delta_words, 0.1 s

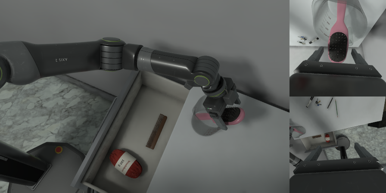R -20 452 -103, 0 100 0, -52 0 -85, 110. L 280 805 277, 53 78 -33, 53 0 85, 93. Camera 1219, 1 92 39, 100 -1 0

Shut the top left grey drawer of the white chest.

R right 0 L left 3 up 1 away 2
